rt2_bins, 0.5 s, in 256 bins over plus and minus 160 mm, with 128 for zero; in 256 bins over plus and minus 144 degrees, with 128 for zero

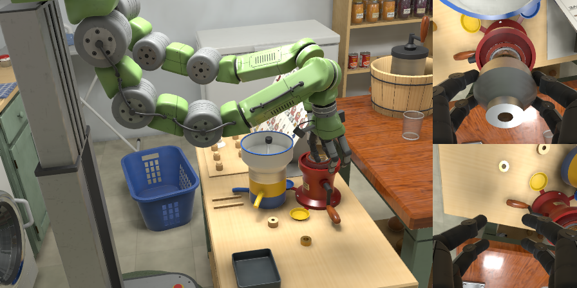R 614 -227 256, 16 5 -99, -25 97 1, 44, tips 19 -30 146, 18 30 147, -18 30 146, -18 -30 146. L 655 -28 241, 17 -5 -98, 26 97 0, 66, tips 19 41 146, 18 -41 146, -18 -40 147, -18 42 147. Base. Camera 222 -1206 856, 8 88 -46, 99 -13 -7

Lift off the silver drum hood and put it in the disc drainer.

0 128 127 128 128 128 128 165 128 128 128 128 128 128 128 128 128 128 128 128 128 128 140 128 128 128 153 128 127 127 128 128 128 128 127 129 128 128 128 128 128 128
